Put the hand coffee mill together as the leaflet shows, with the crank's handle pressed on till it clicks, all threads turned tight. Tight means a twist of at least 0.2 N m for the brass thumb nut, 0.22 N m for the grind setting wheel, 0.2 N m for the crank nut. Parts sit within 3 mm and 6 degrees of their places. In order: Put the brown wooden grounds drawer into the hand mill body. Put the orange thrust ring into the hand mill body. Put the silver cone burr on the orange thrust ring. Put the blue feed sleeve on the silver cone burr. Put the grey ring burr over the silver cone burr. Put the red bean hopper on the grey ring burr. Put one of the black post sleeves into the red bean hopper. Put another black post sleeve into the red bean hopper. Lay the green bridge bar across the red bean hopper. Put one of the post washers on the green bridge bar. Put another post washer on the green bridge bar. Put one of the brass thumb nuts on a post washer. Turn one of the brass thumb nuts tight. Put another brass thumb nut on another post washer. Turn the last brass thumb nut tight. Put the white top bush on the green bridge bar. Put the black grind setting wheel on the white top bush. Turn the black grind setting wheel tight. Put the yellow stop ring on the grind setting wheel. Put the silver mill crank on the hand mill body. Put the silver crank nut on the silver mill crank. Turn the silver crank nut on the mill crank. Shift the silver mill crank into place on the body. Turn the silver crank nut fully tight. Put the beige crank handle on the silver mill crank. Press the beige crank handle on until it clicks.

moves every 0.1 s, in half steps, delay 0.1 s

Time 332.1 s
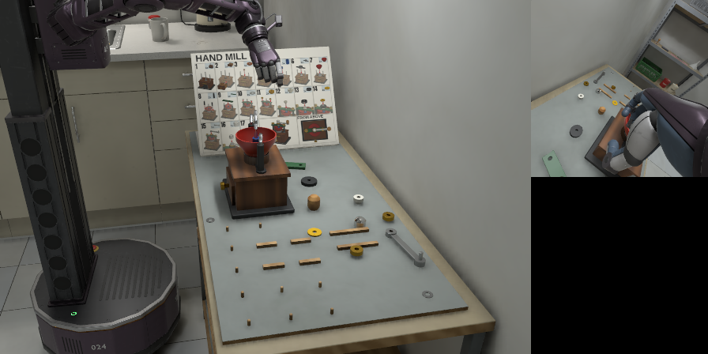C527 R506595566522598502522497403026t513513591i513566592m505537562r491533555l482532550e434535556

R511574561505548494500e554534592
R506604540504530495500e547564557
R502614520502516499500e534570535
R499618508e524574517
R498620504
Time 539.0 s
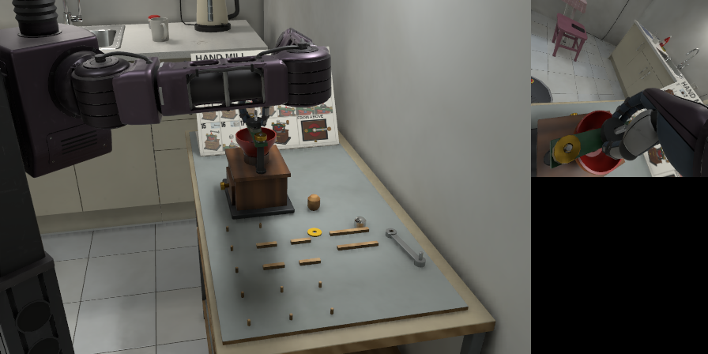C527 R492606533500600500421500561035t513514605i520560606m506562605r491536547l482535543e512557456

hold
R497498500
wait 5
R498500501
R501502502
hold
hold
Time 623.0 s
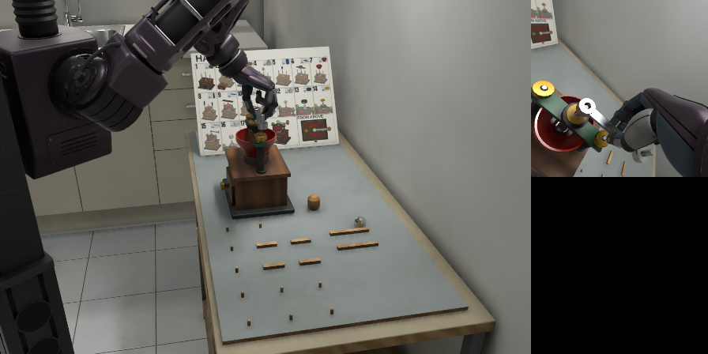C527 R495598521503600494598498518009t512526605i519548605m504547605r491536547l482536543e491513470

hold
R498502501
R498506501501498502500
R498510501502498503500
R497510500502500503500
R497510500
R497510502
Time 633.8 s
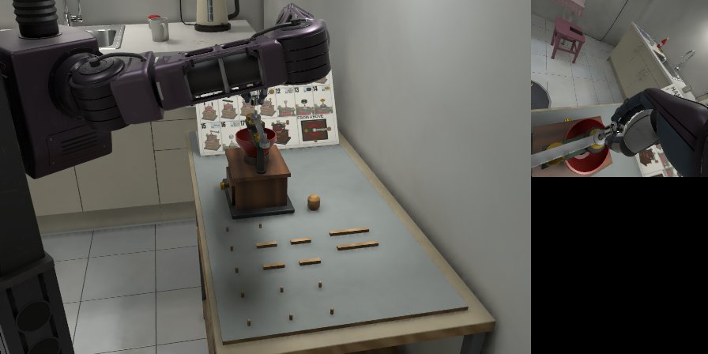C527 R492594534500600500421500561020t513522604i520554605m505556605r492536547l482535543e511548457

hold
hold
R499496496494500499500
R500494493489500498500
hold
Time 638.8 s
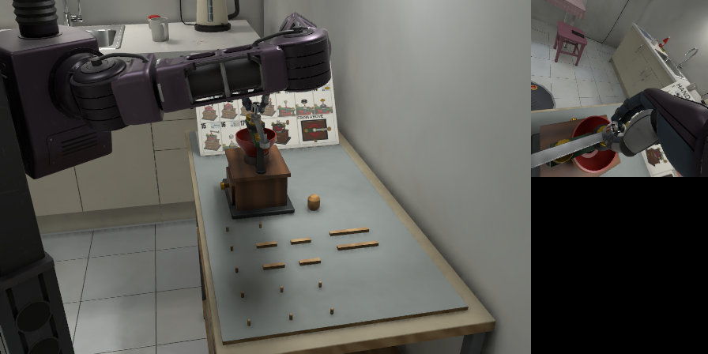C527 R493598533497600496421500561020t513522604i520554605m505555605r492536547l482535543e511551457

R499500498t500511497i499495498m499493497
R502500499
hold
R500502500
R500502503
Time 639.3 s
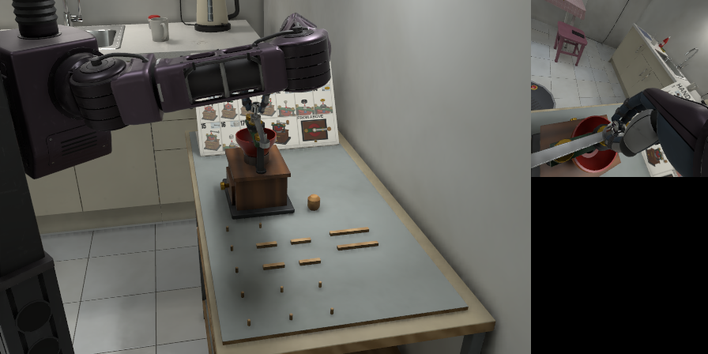C527 R493598533497600496421500561020t513522604i520554605m504555605r492536547l482535543e512551457

hold
R497502502
R496502501
hold
R497502500
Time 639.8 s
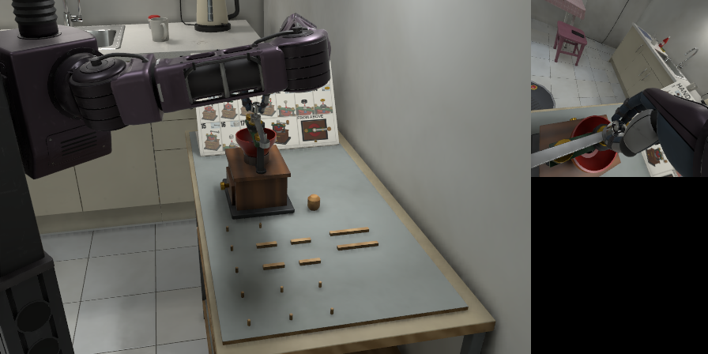C527 R493598533497600496421500561020t513522604i520554605m504555605r492536547l482535543e511551457

hold
R499504498
R499506498
hold
hold
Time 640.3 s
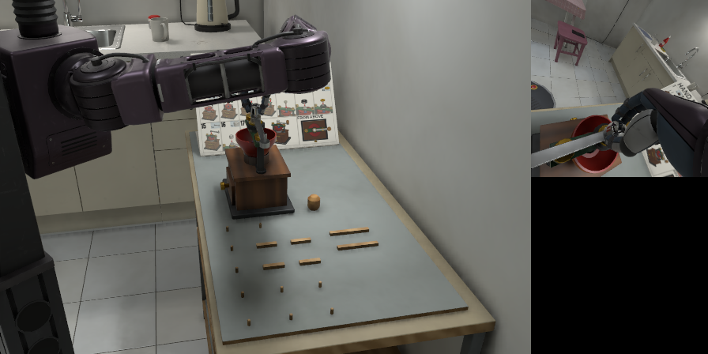C527 R493599533497600496421500561020t513522604i520554605m504556605r492536547l482535543e512552457

hold
R498500501505500497500t500510498m501493498
R498498501508500494500
hold
hold
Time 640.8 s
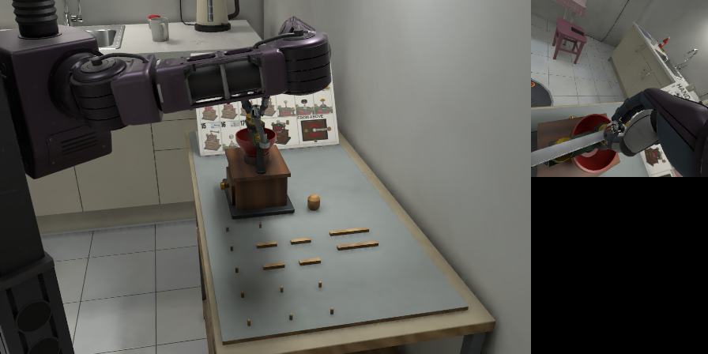C527 R493600533499600499421500561020t513522604i520554605m505556605r492536547l482535543e512552456

hold
R498500501500548497500t500513497i499492498m499490496
R498500501500592497500t500514496e495458447
R500498500500608497500e489436449
R502498499500600500500
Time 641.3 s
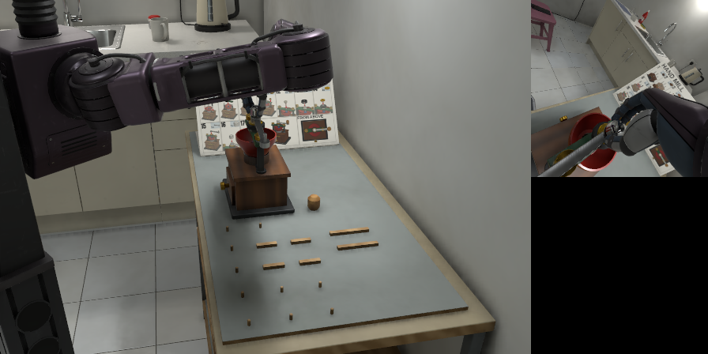C527 R493600533501600499448501585020t514523604i520555605m505556605r492536547l482535543e512549451

R501498502500594500500e482432488
R502498499502592499500e481436504
R502498499502590499500
R502498499502596499500
R502498499502610499500e487478555
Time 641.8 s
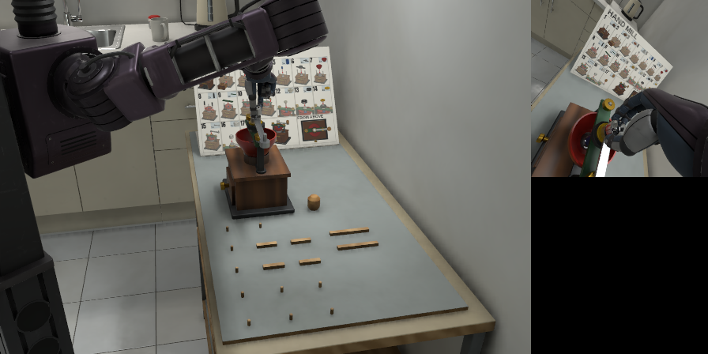C527 R492600533499600499521501598020t514523604i520555605m505556605r492536547l482535543e508535449

R502498499500622497500
R502498499500626497500t497513496i499491497e464456603
R500498497499624498500e436428618
R500498497498622497500e406408624
R500498497499602496500t499508498i499496499m500496498e405424602
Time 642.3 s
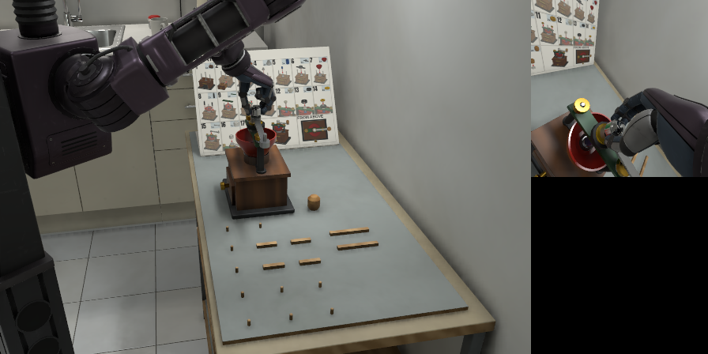C527 R493600534499600500596501527019t514522604i521554605m505554604r492536547l482535543e496521474

R499498496499562496500t501501500i499500500m500501500
R501498494500506500500t501499500i500503500m500503500
R502498496498444501500t501497500i500505500m500504500e520496459
R499500498500398500500t500497500i500505500m500505500e555522415
R496500501500376500500e587566383
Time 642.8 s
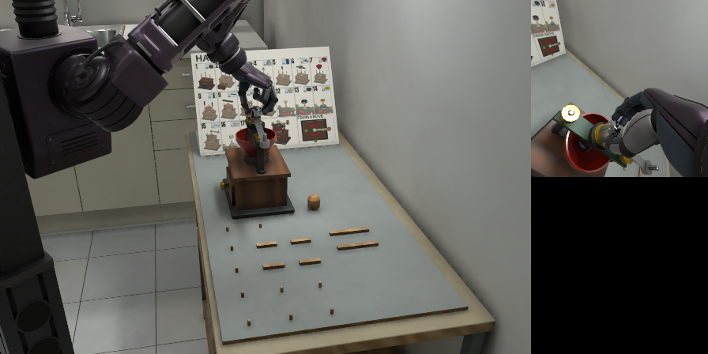C527 R493600533500600500597500523027t515518605i520557605m505558605r492536547l482535543e490516478

R496502501501370502500r500500501l500500501e592598370
R500500500501372502500t499500500i500501501r500500503l500499503
R498500501501378502500t498500500m501501501r500499503
R494496502502392499500i500501500r500498505l500498504
R493496505503406500500r500499503l500499502e513530462
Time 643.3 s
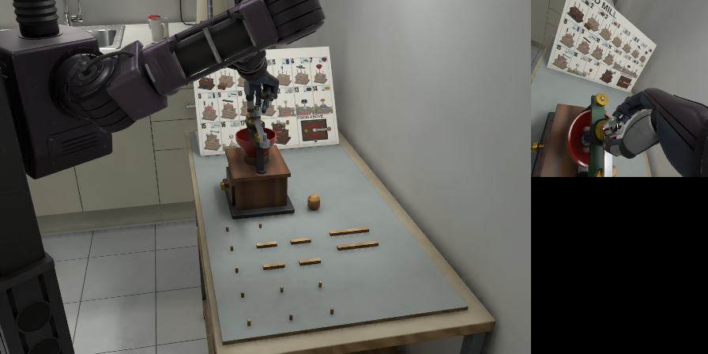C527 R493600533499600498531502595031t513517605i520561606m505561605r492535550l482534545e506531453

R495498503503412500500r499500503e521558471
R498500504503412500500r500500503l501500503e527586483
R498500501503408500500t500503500i500498500m500497500e527598496
R497498500501402502500t500505500i500495500m500494500
R494498499501392502500t500505500
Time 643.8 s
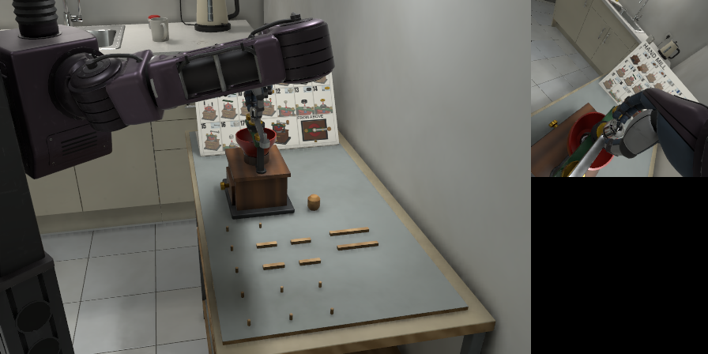C527 R493600533500600500460500591029t513519605i520560605m505560606r492534555l482533550e511545448

R494498502501410502500t500505500i500495500m500494500
R496500501502448499500t500505500i499500500m500500499
R497500500500514497500t500506499i499498500m500498499
R496500498499574498500t500512497i499496499m500495498r500500498l500500498
R497498500499604498500t501516495i499491498m499491497e493452449
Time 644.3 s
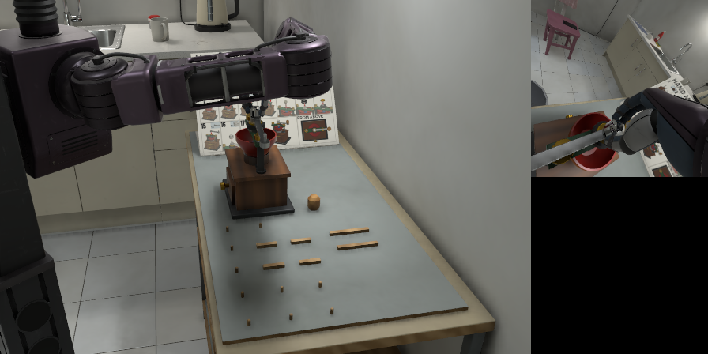C527 R493600533500600500429500571022t512522605i520557606m505557605r492534555l482533550e512553455

R497498500500608500500r500500498
R498498501502602499500t503516495i499490497m499490496r500500498l500500498e486438480
R498500501502598499500m500490497r500500498e486442498
R500498500500598500500r500500498l501500498
R500498500500604500500
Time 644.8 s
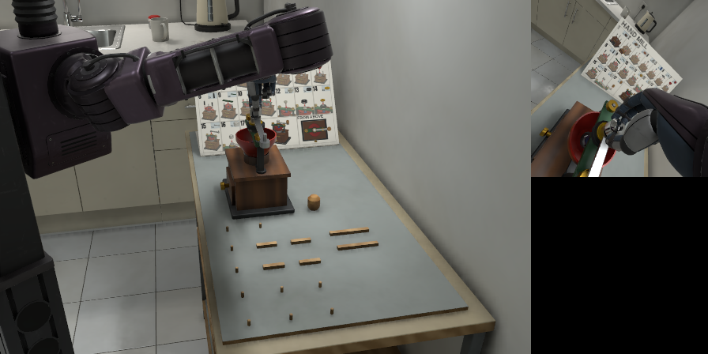C527 R493600533500600499514501599019t513524604i521556605m505556606r492534551l482533546e509539449

R500498500502614499500r500500498l500501498
R500498500502622499500e478466588
R498498501502626499500e454430610
R500498500499626498500t500517495m500492497r499501498l500500498e425402623
R500498500499622498500e402398622
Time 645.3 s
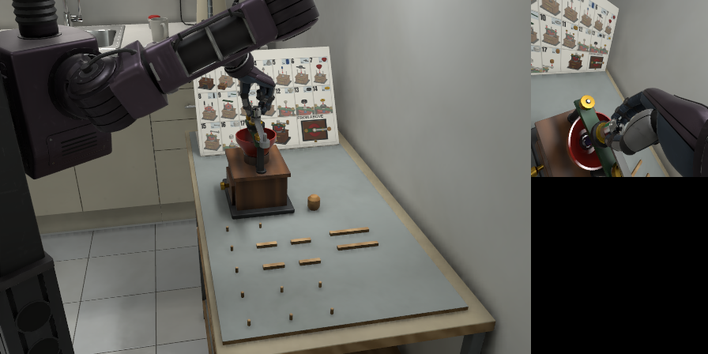C527 R493600533499600500585501553019t514523605i521556605m505554605r492534549l482534544e505532463

R502496499500598497500e411424596
R500496497500554497500
Rm500493497r500501499l500501500
R500498497500504500500
hold
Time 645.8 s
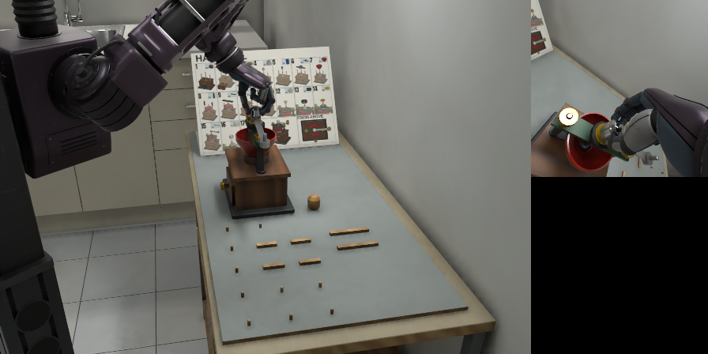C527 R493600533500600500600500502020t513522605i521555605m506554605r491535548l482535543e489517481

hold
R500498500501502502500t501514496i499495499m499495498e496494501
R500498500501496502500t500505499i500498500m500498500e492490499
R501498502501458502500t500499500i500501500m500501500e507490471
R498500501500410503500t500497500i500504500m500503500e541510430
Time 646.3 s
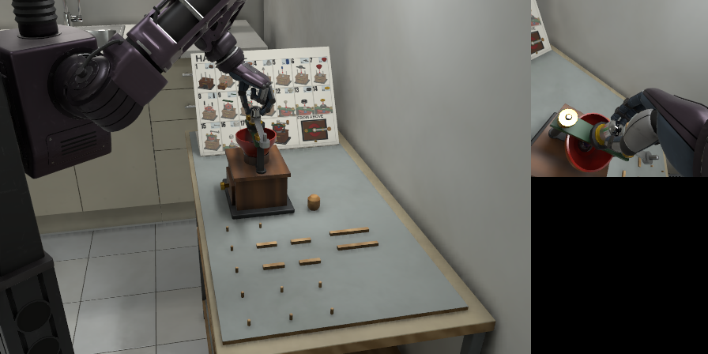C527 R493600533500600500600500502021t513521605i521555605m506554606r491536547l482535543e488516482

R497500500500380503500t500496500i500506500m500506500e582550390
R496502501500372503500t500496499m500507500r500500501l501498502e601594372
R498500501501372502500t500498499r500498505l501498503e587604369
R498500501503374500500i499501500m500502500r500499504l500499505
R496498501503384500500t500501500i499501500l500499504
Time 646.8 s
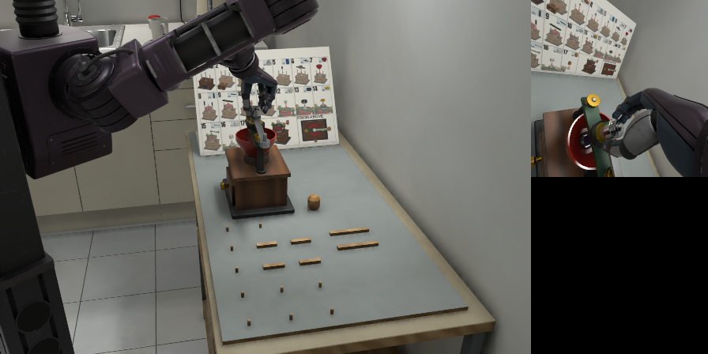C527 R493600533500600498557502582033t513516604i521561605m506562605r492534550l482533545e504528460

R494498502503398500500r500500502
R495498503503408500500e513532469
R498498504502412503500r500500502l500500502e521562481
R498498501501410502500r500500502e526590492
R497498500501404502500t500505500i500495500m500494500r500499502e523598508
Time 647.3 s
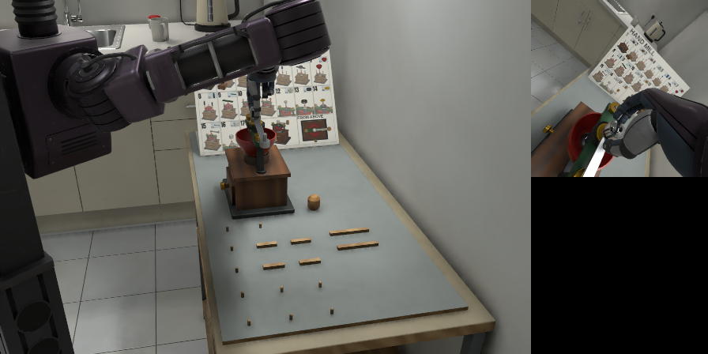C527 R493600534500600499479501598032t513517604i520562605m506562605r492534553l482532549e509538449

R497498500501396502500
R494498502501400502500t500505500i500495500m500494500
R494498502503434500500t500504500i500499500m500499500
R494500499502486499500t500501500i500499500m500498500
R497500500500552497500t499508498i500497499m500496498l501500499e499480464
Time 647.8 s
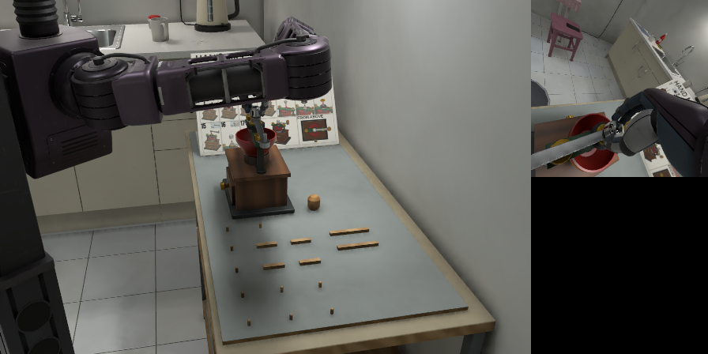C527 R493600534500600500422500563023t514520605i520557605m506556606r492533555l482533550e512554456

R497500500499596498500t500514496i499494498m499493497r500500498l501500498e495452450
R497500500500608500500t501516495i499493498m499492496
R497498500502602499500r500500497l501500498e488440472
R498498501502598499500t503515496i499492498m500491497l501500498e485440493
R498498501500596500500r500500498
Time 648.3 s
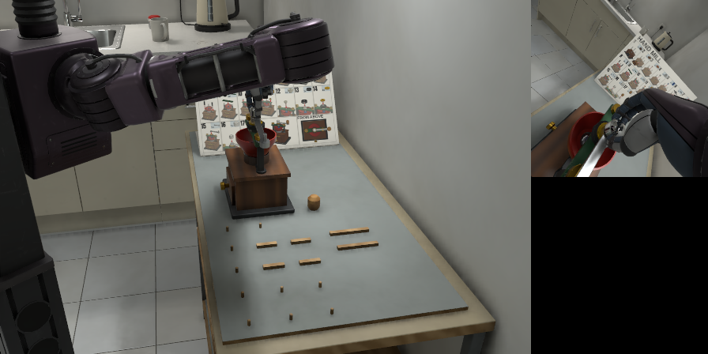C527 R493600533501600499484501599020t512523604i520556605m505555605r492533553l483533548e511545448

R498498501500600500500r500500498l500500498
R500498500502610499500e490476548
R498498501502620499500r500500498l500500498
R498498501502626499500e468446598
R498498501500626500500e439414618
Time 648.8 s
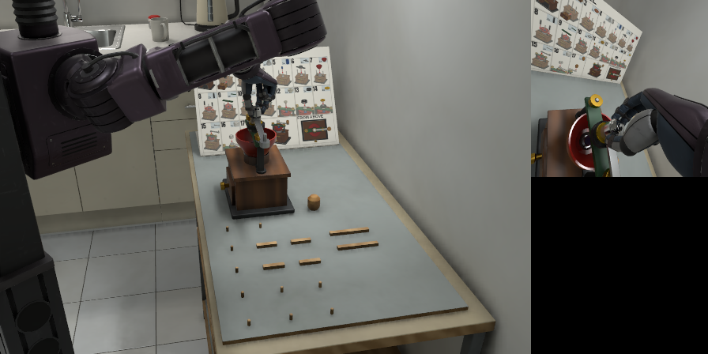C527 R493600533499600500566501575019t513523604i520555605m505555605r492533550l482533545e508536456

R500498500499624498500m500492497r500501498l500501499e409394624
R500496500500614497500e401410613
R500496500500574497500e430448571
hold
R500498500500506500500t503516495r500501499l500501499
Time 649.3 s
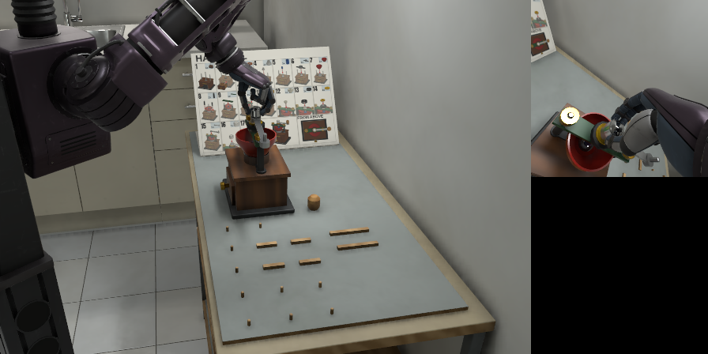C527 R493600534500600500600500502020t513522604i520555605m505554605r492534548l482534544e490518481

hold
R497500500
hold
Rt503517495m500494497r499501500l500501500
hold
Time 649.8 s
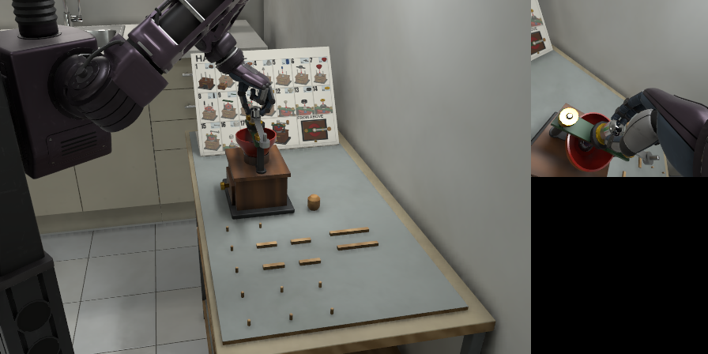C527 R493600533500600500600500501019t514522604i520555605m505554605r492535547l482535543e489517482

R498498501
R498498501500502500500t501509498i499496499m500496499
R500498500500504500500t500501500i500499500m500499500e491492504
R500498500500484500500t500498500i500502500m500502500r501500500l500499500e494488492
R498498501500440500500t500497500i500504500m500504500
R497500502498398501500t500496500i500506500m500507500r500499501l500499501e559524413
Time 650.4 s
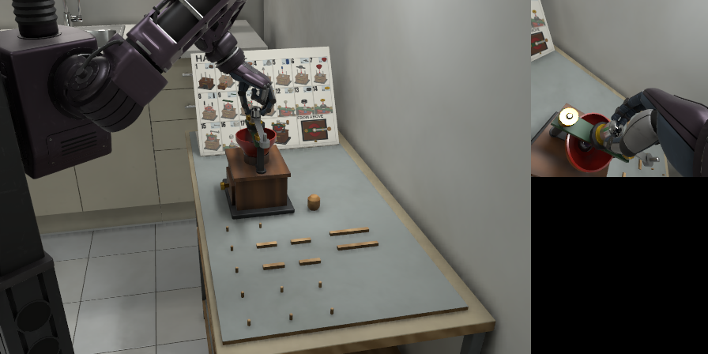C527 R493600534500600500600500508024t514519605i520556605m506555605r492536547l481535543e488516482

R497500500500378503500m500506500r500498503l500500503e590568381
R497500500501374502500t499499500r500499505l501499503e598602368
R500500500503374500500l501498503e570592380
R497500500502380499500r500500503l501498503
R496498501500394500500
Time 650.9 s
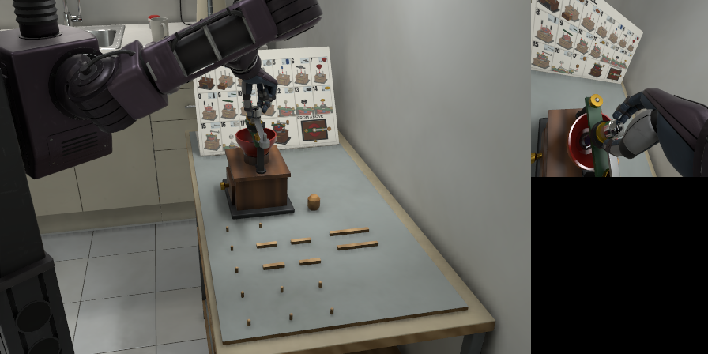C527 R493600533500600499548501588032t513517605i520561605m506562605r492534552l482533547e505530457

R494498502501406502500r500500502
R498498504501412502500l500500501e516546474
R500498503503412500500r500500502l500500501e525578483
R498500501501410502500t500503500i500498500m500498500l500500502e526596499
R497500500501400502500t500506500i500496500m500495500
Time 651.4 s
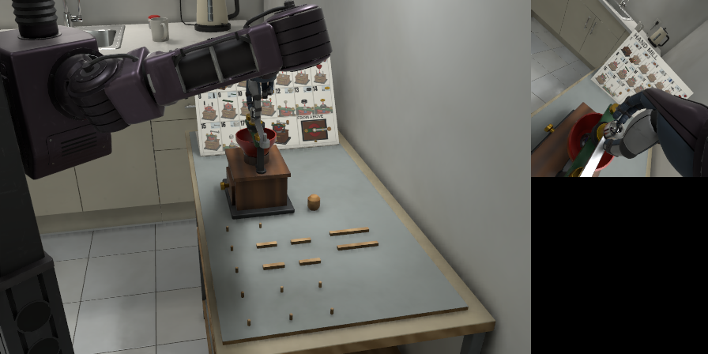C527 R493600534500600499467501594031t513517605i520561605m506562605r492534555l482532549e511545448

R494500499500392500500i500496500
R494498502503412500500t500505500i500496500m500495500
R494498502503450500500t499500500i500496500m500495500
R496498501502514499500t499501499i500496500m500495500
R497500500498574497500t500503499i499500500m500499500
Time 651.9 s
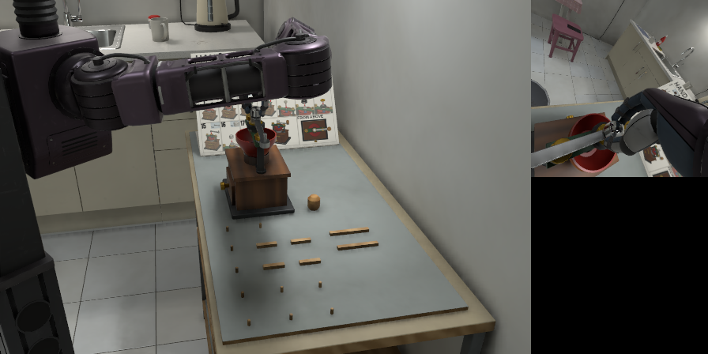C527 R493600534499600500422499563023t513520605i520556605m506555606r492534555l482532550e512554456

R499500498498606497500t501510498i499498500m499498499l500501499e493450449
R499498498500606500500t502516496i499495498m499494497r500500498l501500498
R497498500502598499500t503518495i499492498m499491496e486438480
R498498501502598499500i499491497m500491496r500500497l501500498e486444500
R498498501500598500500m500491496l501500498
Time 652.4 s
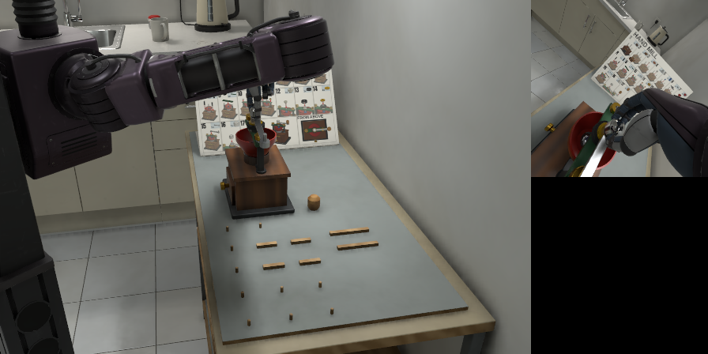C527 R493600533500600499490501599020t512523604i520556605m505555605r492534554l483532548e511544448

R498498501502604499500r500500498l500500498e491470536
R498498501502614499500r500500498l500500498
R498498501502624499500e479462585
R498498501502626499500r499500498l500500498e455432607
R498496501500624497500e425404620
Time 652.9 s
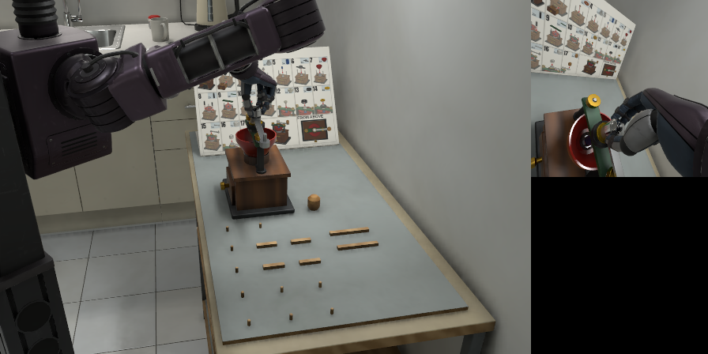C527 R493600533499600500573501569019t513523604i521555605m505555605r492534551l483533546e507535458

R498496501499622498500r500500498l500501498e402400622
R500496500500598497500e410424594
R500496500502554499500
Rm500492497r500501499l500501499
hold
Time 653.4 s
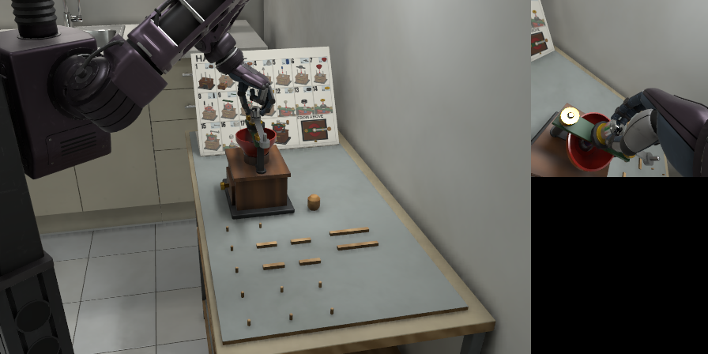C527 R493600534500600500600500502019t513523604i521555605m505555605r492534548l482534544e489517481

hold
R497500500
Rr499501499l500501500
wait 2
R498498501500504500500t502515496i498493498m499494498r500501500
R500496503500498500500t501506499i499497499m500497499e490490502
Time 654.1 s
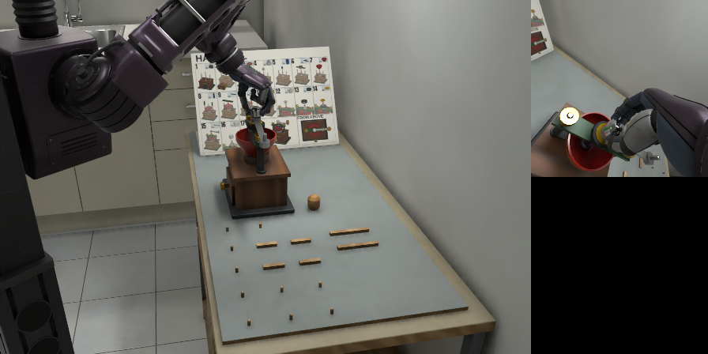C527 R493600533500600500600500502019t513522604i521555605m506554605r491535547l482535543e489517481

R501496502500460500500t500499500i500501500m500501500r500499500e504488475
R498498501498414501500t500497500i501503500m501503500r500499500e538506432
R497500500498382501500t500496500i501505500m500505500e578550395
R497502500501374502500t500496499i500506500m500506500r500500502l500499501e593584372
R498500501501372502500t500498500i499504500r500499503l500498504e582598372
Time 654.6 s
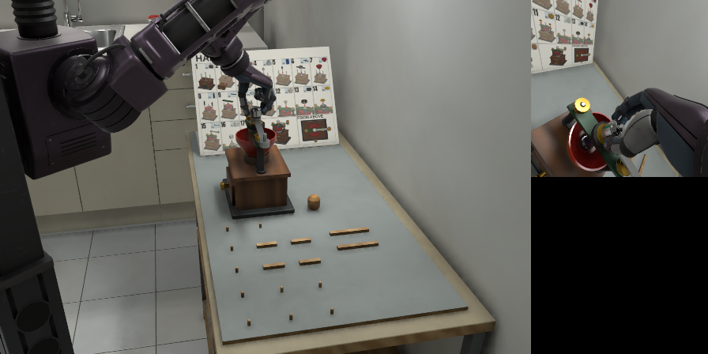C527 R493600534500600499584501554028t513518605i521558605m506558605r491535547l482535543e496519471

R497500500501374502500r500501504l500499503
R496498501500388500500r500499505l501499504
R494498502503400500500l501499503
R495498503503412500500r500499503l501499503e514534471
R498498504503412500500e522566480
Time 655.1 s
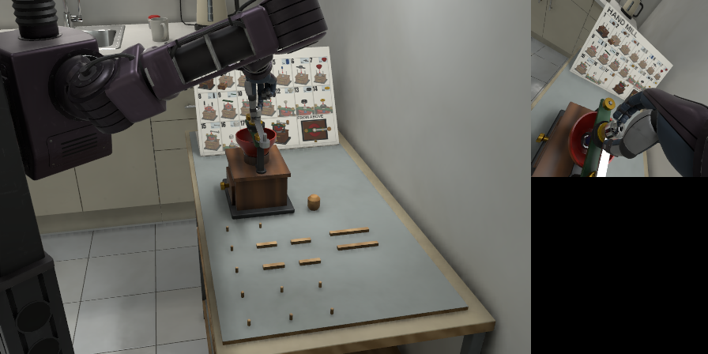C527 R492600534500600499508501600032t513517605i520561605m506562605r492534554l482533548e507534450

R498498501501410502500r500500502e526590492
R497500500501404502500t500506500i500496500m500495500r500500501l500500501e521590510
R497500500500396500500
R494498502503402500500t500506499i500496500m500495500
R494498502503432500500t500505500i500496500m500495500
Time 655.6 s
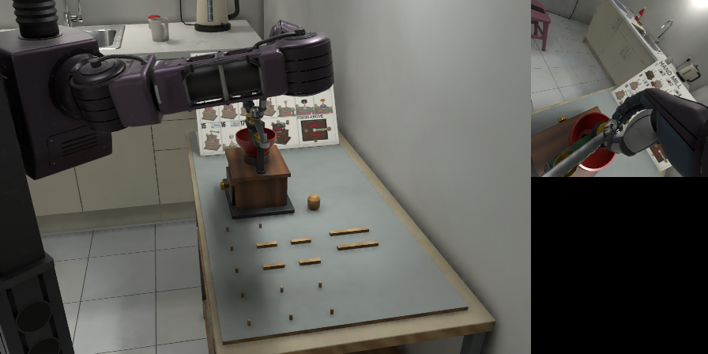C527 R493600534500600499436501577024t513521605i520558605m506558605r492534555l482533550e512551451

R496498501500486500500t499500499i500496500m500495500
R498500501499550498500i500496500m500495500
R498500501498594497500t499505499i499500500m500499499e495454450
R499500498500608497500t500512498i499498499m499496498r500500499l500500499
R499498498502604499500t502518496i499495499m499494497r500500497l501500498
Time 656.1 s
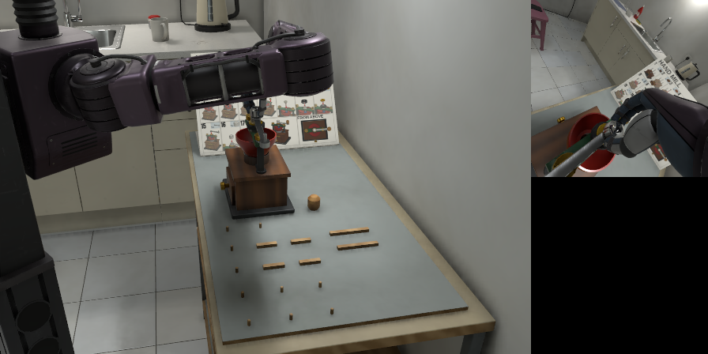C527 R493600534500600499453501588022t512520604i520555605m506555606r492534555l482533550e512551451

R497498500502598499500t503518495i499492498m499491497e487446492
R496498501500598500500m500491496l501500498e486450512
R497498502500600500500i499491497r500500498l501500498
R498498501502610499500r500500498
R498498501502618499500r500500498l500500498e487474575
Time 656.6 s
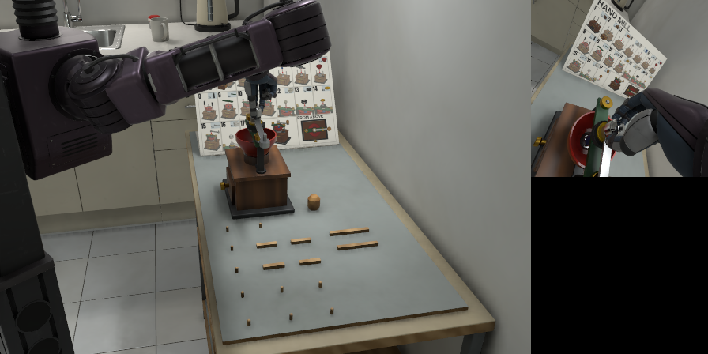C527 R493600534500600499532501595019t512523604i520555605m505555605r492534552l483533547e509539450

R497498502502626499500e466444602
R497498502499626498500r500500498l500500498e437412619
R498498501499624498500e410400623
R500496500499614498500e401410613
R500496500500574497500t504517495r500501498l500501499
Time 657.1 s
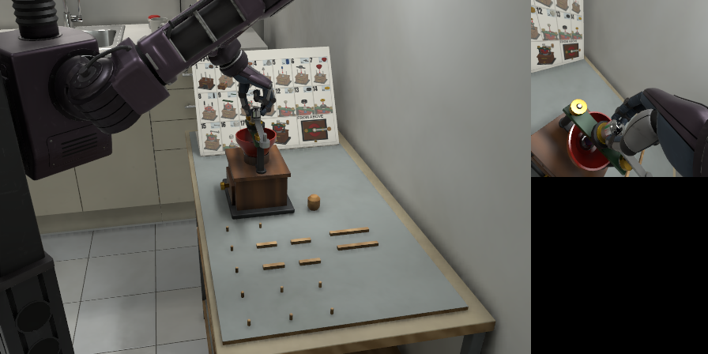C527 R493600534499600500597501524019t512523604i520555605m505554605r492533549l482533545e498524473

R500496500
hold
hold
R498500501
hold
